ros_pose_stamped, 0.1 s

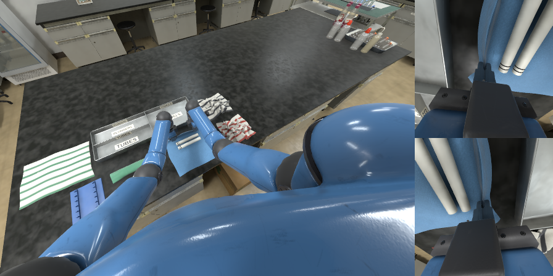R 631 -143 802, 3 0 -100, 99 15 3, 4. L 611 17 802, 3 0 -100, -99 -15 -3, 5. Base. Head -21 59. Camera 95 -25 1590, 48 -19 -86, -36 -93 0
right_pose: {position: {x: 0.6310, y: -0.1426, z: 0.8020}, orientation: {x: 0.652, y: 0.758, z: 0.011, w: 0.012}}
right_gripper: {position: 0.0044}
left_pose: {position: {x: 0.6110, y: 0.0172, z: 0.8024}, orientation: {x: -0.758, y: 0.652, z: -0.014, w: 0.010}}
left_gripper: {position: 0.0048}
base: {forward: 0.0000, left: 0.0000, turn_left: 0.000}
head: {pan: -0.372, tilt: 1.030}

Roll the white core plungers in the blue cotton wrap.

right_pose: {position: {x: 0.6255, y: -0.1427, z: 0.8116}, orientation: {x: 0.652, y: 0.757, z: 0.023, w: 0.021}}
right_gripper: {position: 0.0000}
left_pose: {position: {x: 0.6045, y: 0.0173, z: 0.8120}, orientation: {x: -0.758, y: 0.652, z: -0.022, w: 0.027}}
left_gripper: {position: 0.0000}
base: {forward: -0.0001, left: -0.0001, turn_left: 0.000}
